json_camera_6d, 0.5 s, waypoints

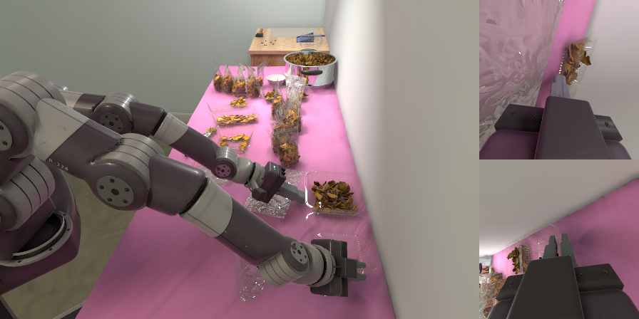R 234 222 665, 74 27 62, -8 94 -32, 12. L 161 98 876, 89 40 21, 45 -72 -53, 0. Camera 595, -4 -83 -56
{"right": {"position": [0.234, 0.222, 0.665], "rotation": [0.668, -0.184, -0.721, -0.083, 0.945, -0.318], "gripper": 0.012}, "left": {"position": [0.161, 0.098, 0.876], "rotation": [0.064, -0.561, 0.825, 0.448, -0.723, -0.526], "gripper": 0.000}}

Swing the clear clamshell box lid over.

{"right": {"position": [0.233, 0.173, 0.639], "rotation": [0.697, -0.378, -0.609, -0.108, 0.784, -0.611], "gripper": 0.010}, "left": {"position": [0.166, 0.098, 0.876], "rotation": [0.064, -0.561, 0.825, 0.449, -0.723, -0.526], "gripper": 0.000}}
